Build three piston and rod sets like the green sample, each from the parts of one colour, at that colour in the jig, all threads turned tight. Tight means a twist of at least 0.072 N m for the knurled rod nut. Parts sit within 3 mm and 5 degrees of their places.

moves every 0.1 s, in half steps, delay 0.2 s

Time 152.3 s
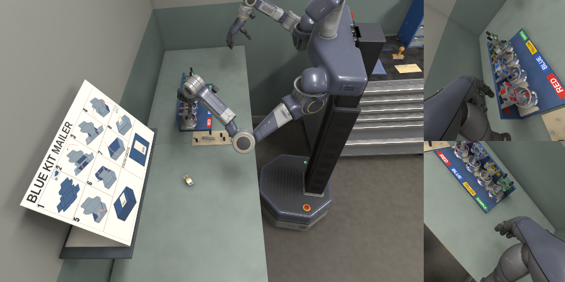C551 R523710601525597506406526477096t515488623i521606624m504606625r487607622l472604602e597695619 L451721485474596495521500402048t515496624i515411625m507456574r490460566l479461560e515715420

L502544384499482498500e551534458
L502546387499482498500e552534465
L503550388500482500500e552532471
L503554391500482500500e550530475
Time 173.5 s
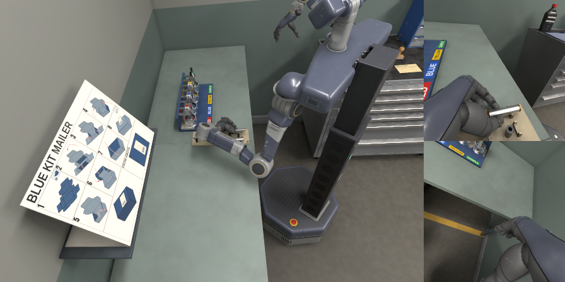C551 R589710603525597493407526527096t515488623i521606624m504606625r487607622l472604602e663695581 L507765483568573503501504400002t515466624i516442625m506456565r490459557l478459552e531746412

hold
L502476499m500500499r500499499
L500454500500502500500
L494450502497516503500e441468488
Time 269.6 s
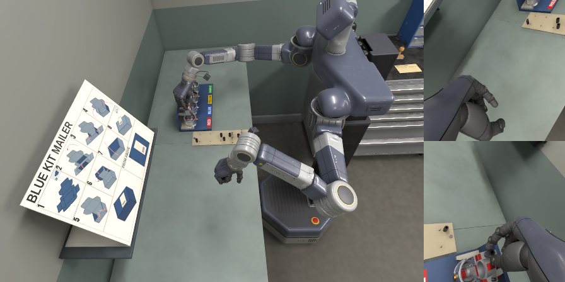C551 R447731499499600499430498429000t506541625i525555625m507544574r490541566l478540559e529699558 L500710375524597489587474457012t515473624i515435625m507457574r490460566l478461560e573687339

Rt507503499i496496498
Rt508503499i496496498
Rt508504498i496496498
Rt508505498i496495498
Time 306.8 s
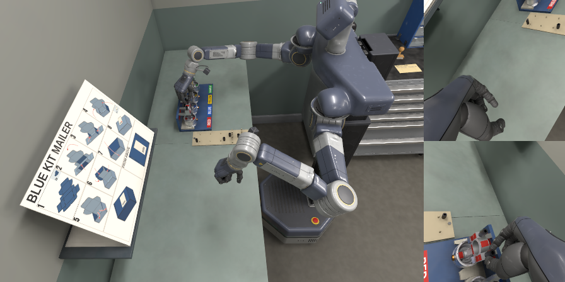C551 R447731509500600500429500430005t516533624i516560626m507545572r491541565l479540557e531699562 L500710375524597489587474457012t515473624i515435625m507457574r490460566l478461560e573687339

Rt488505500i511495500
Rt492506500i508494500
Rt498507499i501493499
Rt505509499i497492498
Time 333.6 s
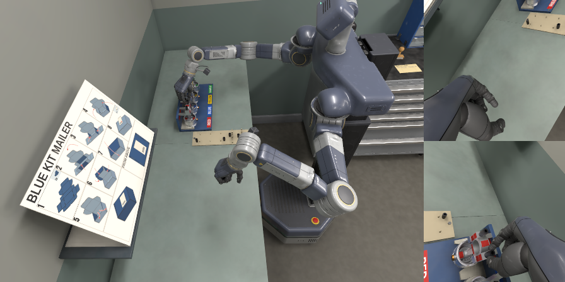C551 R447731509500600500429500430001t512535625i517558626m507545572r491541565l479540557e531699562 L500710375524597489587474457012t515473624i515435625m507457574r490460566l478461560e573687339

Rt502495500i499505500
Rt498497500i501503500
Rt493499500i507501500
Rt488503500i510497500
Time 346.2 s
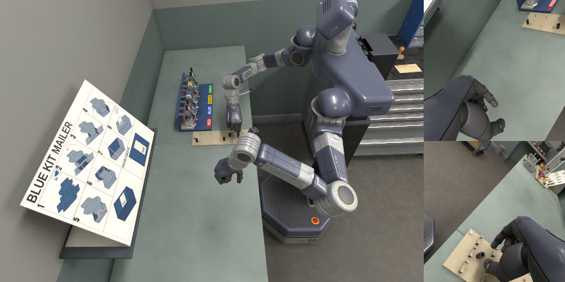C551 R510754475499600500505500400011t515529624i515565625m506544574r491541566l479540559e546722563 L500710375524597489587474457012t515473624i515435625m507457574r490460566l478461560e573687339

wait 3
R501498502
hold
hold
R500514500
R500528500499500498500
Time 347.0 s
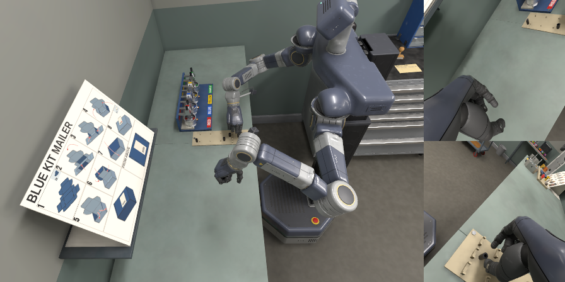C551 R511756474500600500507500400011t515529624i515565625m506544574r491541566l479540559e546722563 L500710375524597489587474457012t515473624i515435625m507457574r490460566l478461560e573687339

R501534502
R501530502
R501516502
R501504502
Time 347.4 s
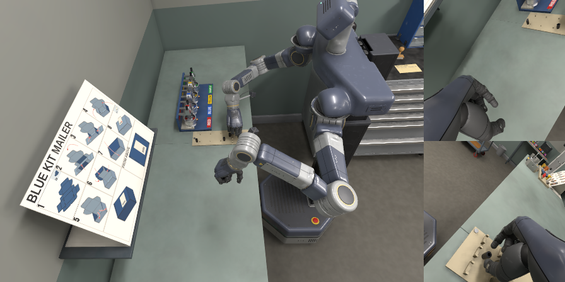C551 R510761474501600500507500400011t515529624i515565625m506544574r491541566l479540559e548725562 L500710375524597489587474457012t515473624i515435625m507457574r490460566l478461560e573687339

hold
hold
Rt500504500i500497500
Rt500505500
Ri500497500
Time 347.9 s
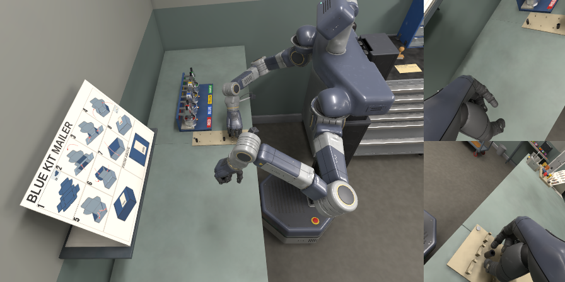C551 R510764474500600500507500400011t515529624i515565625m506544574r491541566l479540559e549726562 L500710375524597489587474457012t515473624i515435625m507457574r490460566l478461560e573687339

Rt500504500i500496500
Rt500504500
Ri500496500
Rt500500499i500499500
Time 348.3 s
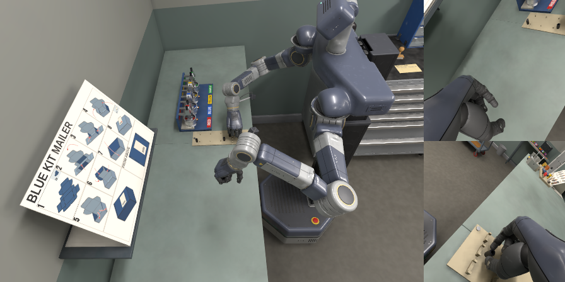C551 R510763474500600500507500400003t515534624i515561625m506543574r491541566l479540559e549726562 L500710375524597489587474457012t515473624i515435625m507457574r490460566l478461560e573687339

Rt501504498i501495498m500500499r499500499l500500499
Rm500500497r499500497l500500497
Rt501505499
Rt500505499m500500497r500500497
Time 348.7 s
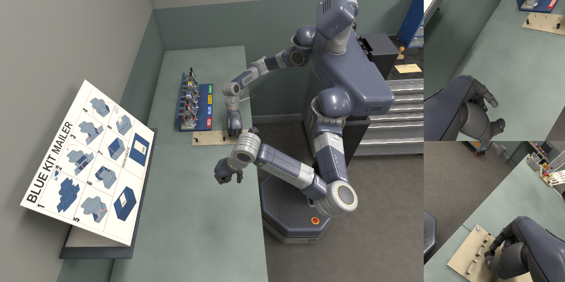C551 R510763474500600500507500400002t515535624i516559625m506544573r490541565l479540559e549726562 L500710375524597489587474457012t515473624i515435625m507457574r490460566l478461560e573687339

Rm500500497r500500497l500500498
Rm500500497l500501498
R501496502m500500497r500501498l500501498
R501476502
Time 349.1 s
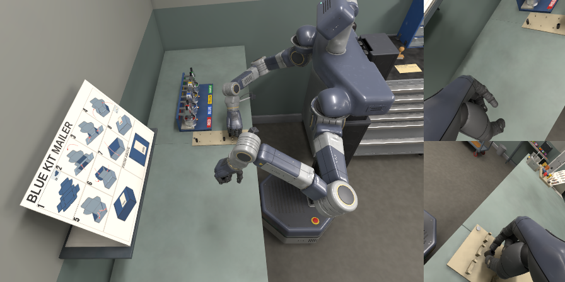C551 R510763474500600500507500400001t515535624i516559625m506544570r490540562l478540556e549726562 L500710375524597489587474457012t515473624i515435625m507457574r490460566l478461560e573687339

R500454503
R488442513498506501500e481472511
R468438528500514500500
R443444547500524500500
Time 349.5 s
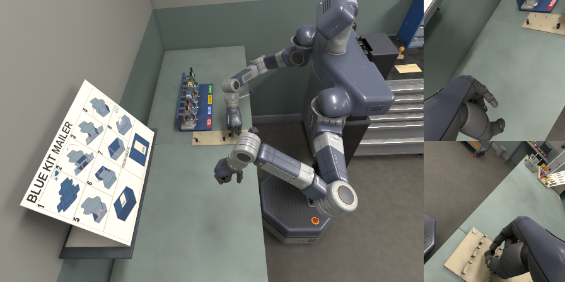C551 R510757474500600500506500400001t515535624i516560625m506544567r490541560l478541554e547724562 L500710375524597489587474457012t515473624i515435625m507457574r490460566l478461560e573687339

R424452561500532500500
R415456569497536500500
R413456571497536500500e495466518
R416458571500534500500
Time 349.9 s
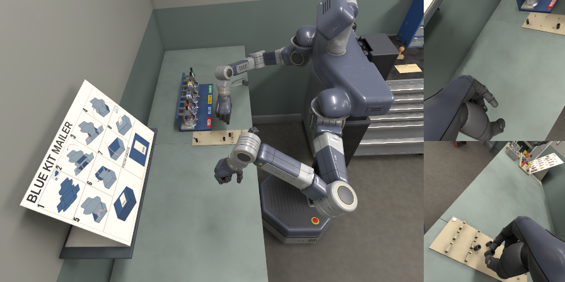C551 R496745485500600499486499401001t515535624i516560625m506544567r490541560l478541554e545718566 L500710375524597489587474457012t515473624i515435625m507457574r490460566l478461560e573687339

R415456569500534500500
R415456567498534501500
R416456568498536501500e480458504
R415458569501536502500
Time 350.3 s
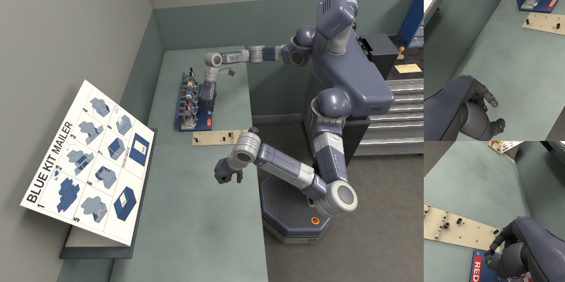C551 R476736500501600498461498408001t515535624i516560625m506544567r490541560l478541554e543711569 L500710375523597489587474457012t515473624i515435625m507457574r490460566l478461560e573687339

R415456569501534502500
R419460565498534501500
R427468559498532501500
R452496539501520502500
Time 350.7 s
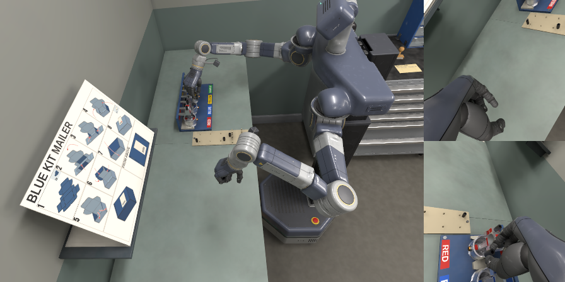C551 R460728514500600498440498420001t515535624i516560625m506544567r490541560l478541554e538702569 L500710375523597489587474457012t515473624i515435625m507457574r490460566l478461560e573687339

R479520518501510502500
R495520507
hold
hold
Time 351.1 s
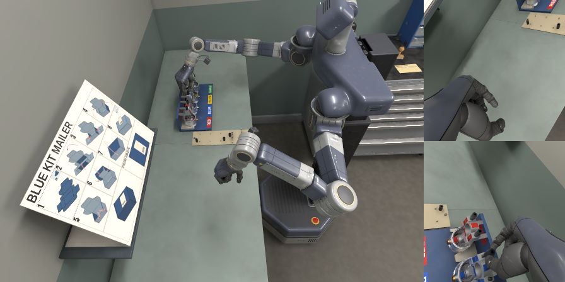C551 R448727522500600497428498431001t515535624i516560625m506544567r490541560l478541554e535698567 L500710375524597489587474457012t515473624i515435625m507457574r490460566l478461560e573687339

hold
R503500500
hold
R504500499
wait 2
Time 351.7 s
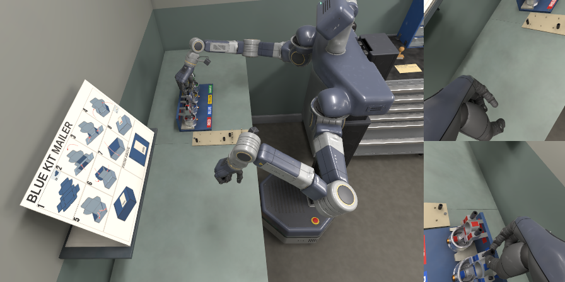C551 R448727523499600497428498431001t515535624i516560625m506544567r490541560l478541554e535699567 L500710375524597489587474457012t515473624i515435625m507457574r490460566l478461560e573687339

hold
R502500499498498501500
R500502500
R500506500498498501500
R502508499498498501500
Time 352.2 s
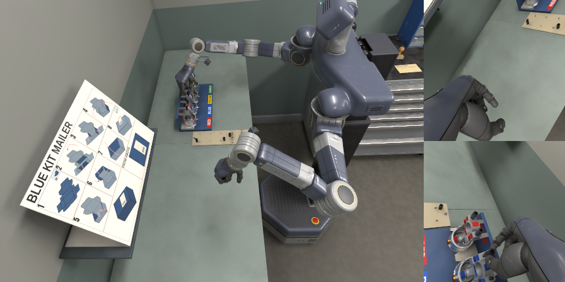C551 R448727522499600497428497430001t515535624i516560625m506544567r490541560l478541554e536699567 L500710375524597489587474457012t515473624i515435625m507457574r490460566l478461560e573687339

R503508500498498501500e501500502
R501508502t501505499i500496499m500500499r500501499l501500499
R501508502
R503508500
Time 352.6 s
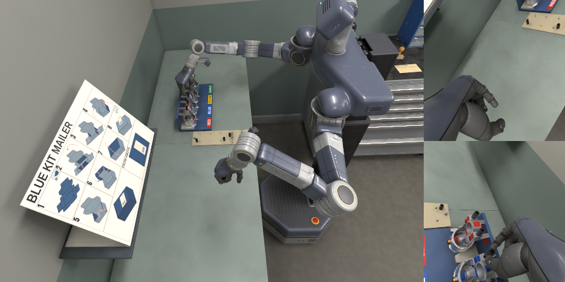C551 R448729522498600496429496429001t515535624i516560625m506544567r490541560l478541554e536700567 L500710375524597489587474457012t515473624i515435625m507457574r490460566l478461560e573687339

hold
hold
hold
Ri500497499m500500501r500500501l500500501
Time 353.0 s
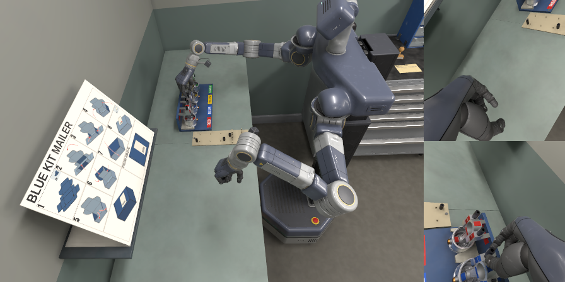C551 R448730522498600496429495429001t516536624i516560625m506544567r490542559l479541553e536700567 L500710375523597489587474457012t515473624i515435625m507457574r490460566l478461560e573687339

Rt500496500i500504500m500500502r500500502l500500502
Rt499495500m500500503r500500503
Rt496496500i504503500m500500503l501499502
Rt491500500i508500500m500500503r500500502l501499502
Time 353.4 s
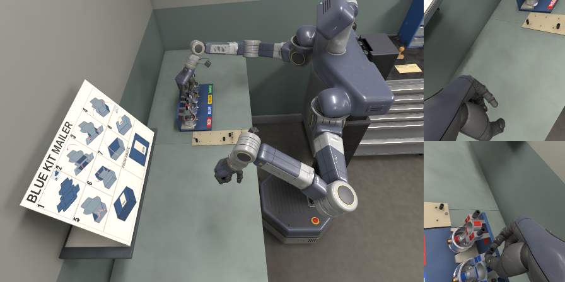C551 R448730522498600496429495429001t516536624i516561625m507544567r490542560l478541554e536700567 L500710375524597489587474457012t515473624i515435625m507457574r490460566l478461560e573687339

Rt489504500i511497500r500499502
Rt492506500i508495500m500500502
Rt497506500i503494500l500500501
Rt503507499i498493499r500500501
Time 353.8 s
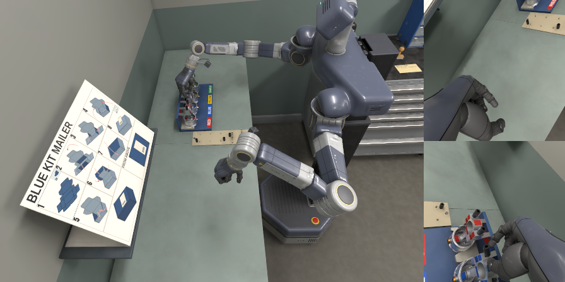C551 R448730522498600496429496429005t508533624i523563625m507544571r490542563l479540557e536701567 L500710375524597489587474457012t515473624i515435625m507457574r490460566l478461560e573687339

Rt506508499i496492498m500500501l500500501
Rt507505500i496495499r500500501
Rt505502500
Ri498500500r500500501
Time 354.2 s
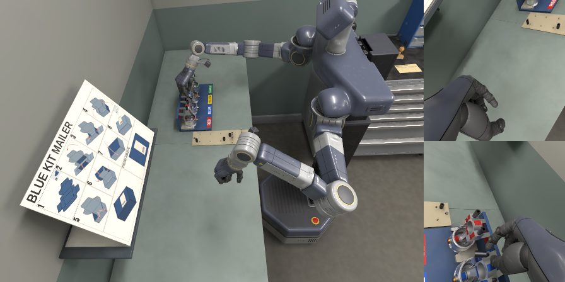C551 R448730522498600496429496429000t507542623i525554624m506544572r490541564l479540558e536701567 L500710375524597489587474457012t515473624i515435625m507457574r490460566l478461560e573687339

Rt503500499i498501499l500500501
Ri497501499m500500501
Rt504500499i497501500
Rt505500499i497500500
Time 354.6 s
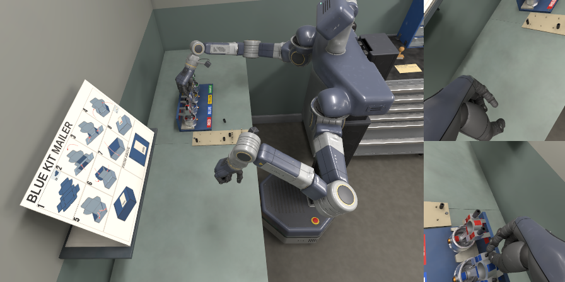C551 R448730522498600496429496429000t512544623i522553623m506544573r490541565l479540558e536701567 L500710375524597489587474457012t515473624i515435625m507457574r490460566l478461560e573687339

Ri497500500
Rt505501500
Rt502494501i498506501
Rt501491501i498509501
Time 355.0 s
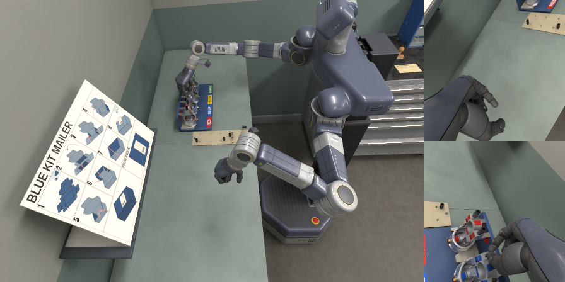C551 R448730522498600496429496429000t515542622i518554623m506544574r490541565l479540559e536701567 L500710375524597489587474457012t515473624i515435625m507457574r490460566l478461560e573687339

Rt500490501i498509501
Rt497494501i501506501
Rt492498500i506502500
Rt488503500i510498500
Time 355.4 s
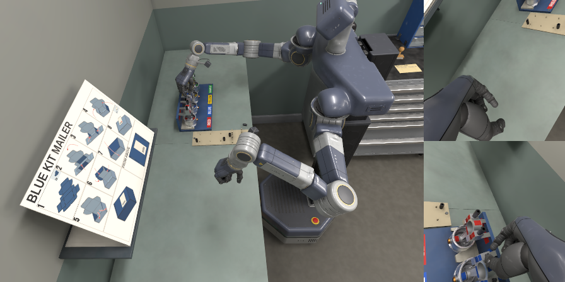C551 R448730522498600496429496429003t517534623i515562624m507544574r490541565l479540559e536701567 L500710375524597489587474457012t515473624i515435625m507457574r490460566l478461560e573687339

Rt489506500i511495500
Rt495506500i506494500
Rt501507499i500493499
Rt506508499i496492498
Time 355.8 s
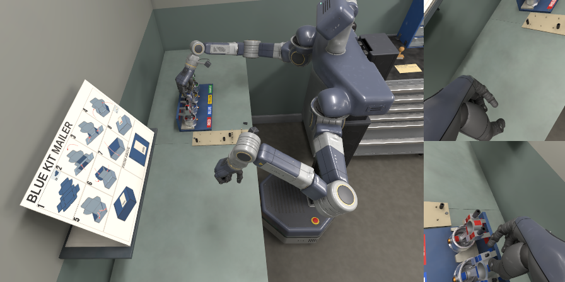C551 R448730522498600496429496429003t506534624i525562625m506544574r490541565l479540559e536701567 L500710375524597489587474457012t515473624i515435625m507457574r490460566l478461560e573687339

Rt506508499i495492498
Rt505503500i497496500
Rt503500500i498500500
Rt503499500
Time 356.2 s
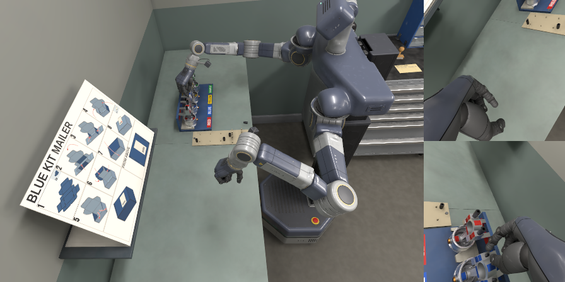C551 R448730522498600496429496429000t509543623i524553623m506544574r490541565l479540559e536701567 L500710375524597489587474457012t515473624i515435625m507457574r490460566l478461560e573687339

Rt504499499i498501499
Rt504499499i497501500
Rt504500499i496501500
Rt505500499i496500500
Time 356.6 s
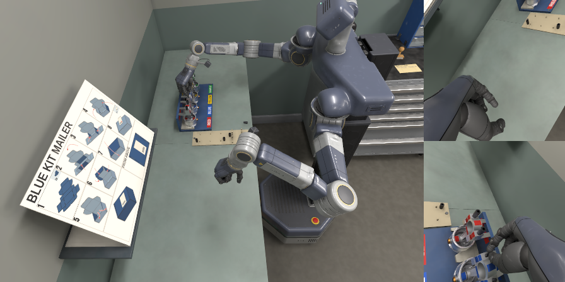C551 R448730522498600496429496429000t512544623i521553623m506544574r490541565l479540559e536701567 L500710375524597489587474457012t515473624i515435625m507457574r490460566l478461560e573687339

hold
Rt504501500
Rt502493502i499508502
Rt501490502i498510502
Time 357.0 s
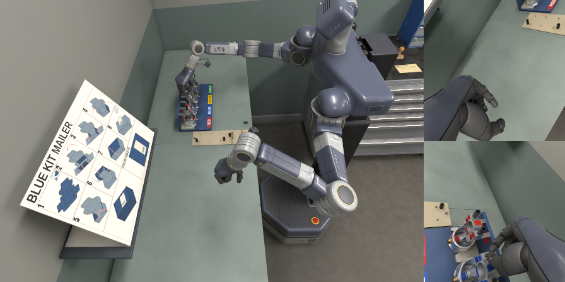C551 R448730522498600496429496429000t515542622i517554623m506544574r490541565l479540559e536701567 L500710375524597489587474457012t515473624i515435625m507457574r490460566l478461560e573687339

Rt499491501i499509501
Rt494495500i504504500
Rt490501500i509500500
Rt488505500i511496500
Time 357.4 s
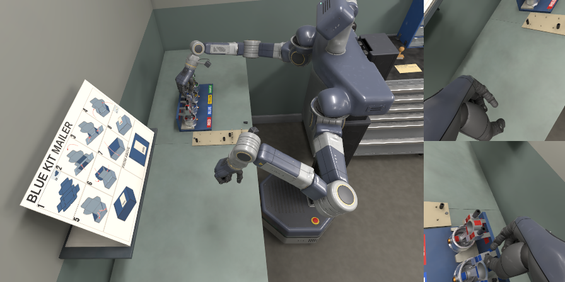C551 R448730522498600496429496429005t517533624i515563625m507544574r490541565l479540559e536701567 L500710375524597489587474457012t515473624i515435625m507457574r490460566l478461560e573687339

Rt492506500i508495500
Rt498507499i502494499
Rt504508499i498493498
Rt506508499i495492498
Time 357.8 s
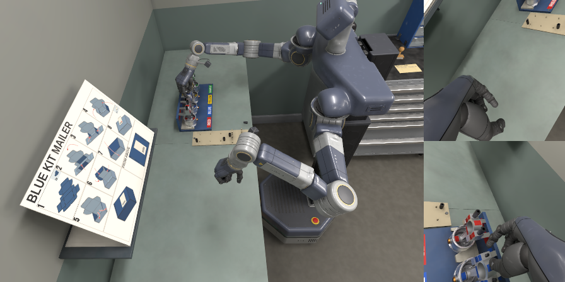C551 R448730522498600496429496429001t505536624i527560625m506544574r490541565l479540559e536701567 L500710375524597489587474457012t515473624i515435625m507457574r490460566l478461560e573687339

Rt506504500i497495499
Ri498498500
Rt503499500i498501500
Rt503499499
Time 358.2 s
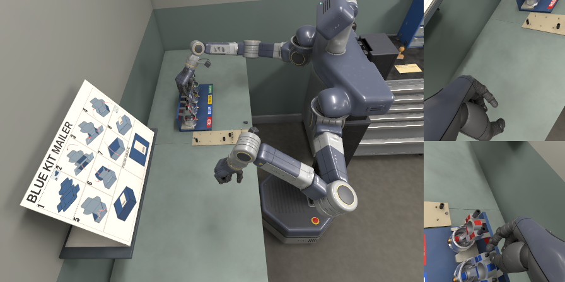C551 R448730522498600496429496429000t510544623i523552623m506544574r490541565l479540559e536701567 L500710375524597489587474457012t515473624i515435625m507457574r490460566l478461560e573687339

Rt504499499i497501500
Rt504500499i497501500
Rt504500500i496500500
Rt504501500
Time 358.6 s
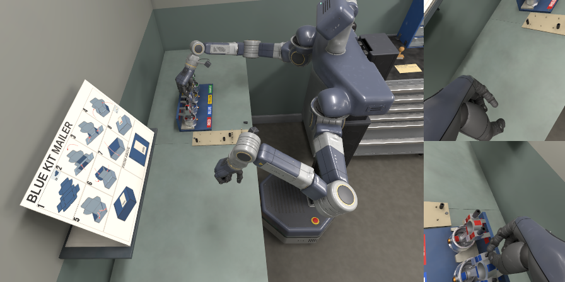C551 R448730522498600496429496429000t513543623i521553623m506544574r490541565l479540559e536701567 L500710375524597489587474457012t515473624i515435625m507457574r490460566l478461560e573687339

Rt504501500
Rt502494501i498506501
Rt501491501i498509501
Rt500491501i498509501
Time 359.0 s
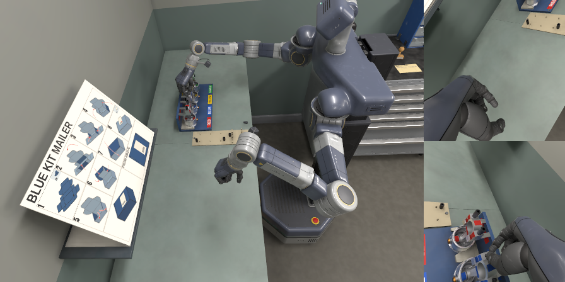C551 R448730522498600496429496429000t516542623i517554624m506544574r490541565l479540559e536701567 L500710375524597489587474457012t515473624i515435625m507457574r490460566l478461560e573687339

Rt497494500i502506500
Rt492499500i507501500
Rt488503500i511497500
Rt489505500i510495500
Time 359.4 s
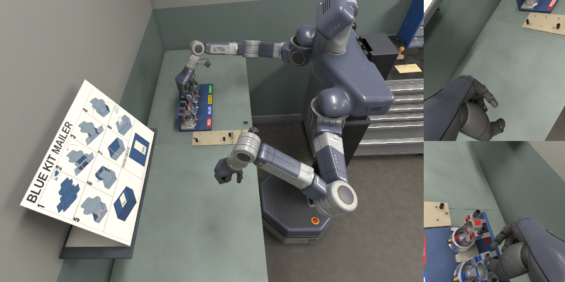C551 R448730522498600496429496429006t516533624i516563625m507544574r490541565l479540559e536701567 L500710375524597489587474457012t515473624i515435625m507457574r490460566l478461560e573687339

Rt495506500i504494500
Rt502508499i499493499
Rt506509499i496492499
Rt507506500i496494499
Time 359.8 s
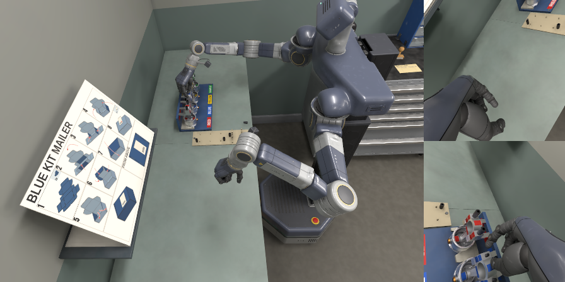C551 R448730522498600496429496429000t504537624i527558625m506544574r490541565l479540559e536701567 L500710375524597489587474457012t515473624i515435625m507457574r490460566l478461560e573687339

hold
Rt503500500i498500500
Rt503499499i498501500
Rt503499499i497501500
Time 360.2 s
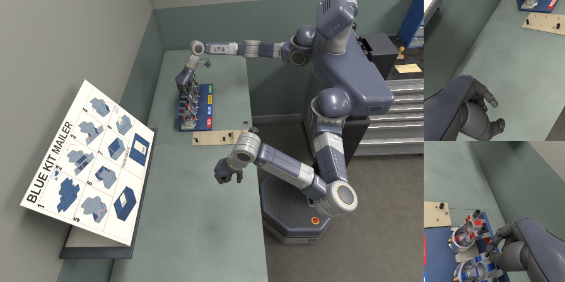C551 R448730522498600496429496429000t511544624i523552624m506544574r490541565l479540559e536701567 L500710375524597489587474457012t515473624i515435625m507457574r490460566l478461560e573687339

Rt504499499i497501499
Rt505500499i497501499
Rt505501499i497500499
Rt505501499i498500500
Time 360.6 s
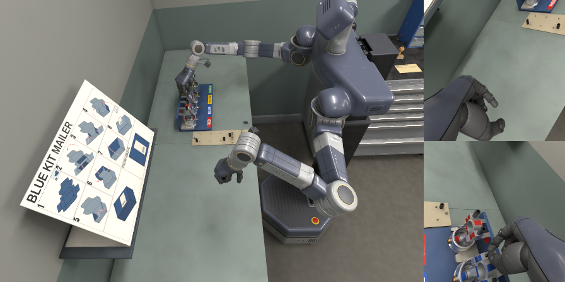C551 R448730522498600496429496429000t513543623i519553623m506544574r490541565l479540559e536701567 L500710375524597489587474457012t515473624i515435625m507457574r490460566l478461560e573687339

Rt502494501i498506502
Rt501492502i498508502
Rt500490501i498509501
Rt498494500i500506500
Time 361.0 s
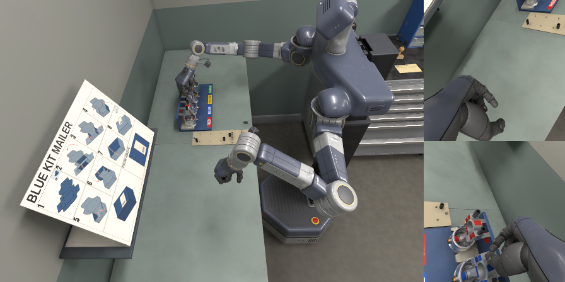C551 R448730522498600496429496429000t517540623i516557624m506544574r490541565l479540559e536701567 L500710375524597489587474457012t515473624i515435625m507457574r490460566l478461560e573687339

Rt494497500i505503500
Rt490502500i510498500
Rt488505500i511495500
Rt493506500i507494500
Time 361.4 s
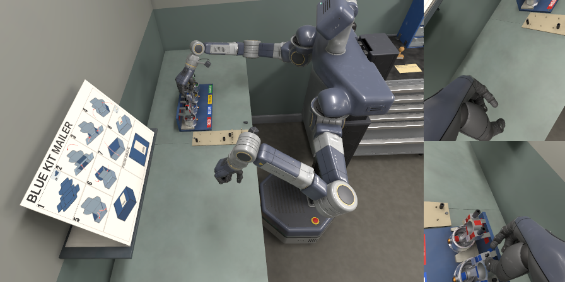C551 R448730522498600496429496429007t513532624i518564625m507544574r490541565l479540559e536701567 L500710375524597489587474457012t515473624i515435625m507457574r490460566l478461560e573687339

Rt499507500i501494499
Rt505508500i497492499
Rt506508499i495492498
Rt506504499i497496499
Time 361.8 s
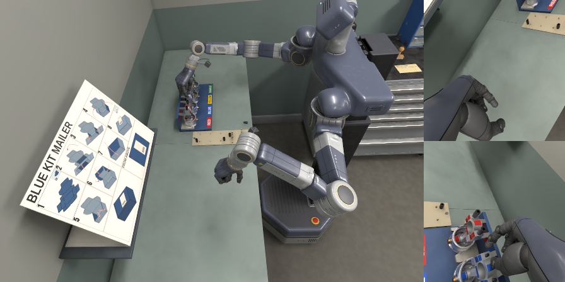C551 R448730522498600496429496429000t505539624i527557624m506544574r490541565l479540559e536701567 L500710375524597489587474457012t515473624i515435625m507457574r490460566l478461560e573687339

Ri498499500
Rt503499500i498501500
Rt503499500
Rt504499499i497501499
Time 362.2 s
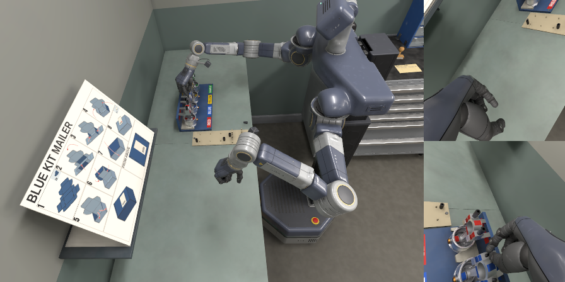C551 R448730522498600496429496429000t511545623i523552623m506544574r490541565l479540559e536701567 L500710375524597489587474457012t515473624i515435625m507457574r490460566l478461560e573687339

Rt505499499i497501500
Rt505500499i496501500
Rt505501500
hold
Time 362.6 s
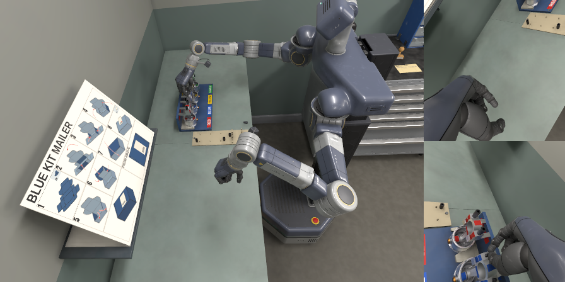C551 R448730522498600496429496429000t514542622i519554623m506544574r490541565l479540559e536701567 L500710375524597489587474457012t515473624i515435625m507457574r490460566l478461560e573687339

Rt501493501i498507501
Rt501490501i498510501
Rt500490501
R501500502t496495501i503505501
Rt491500500i508500500
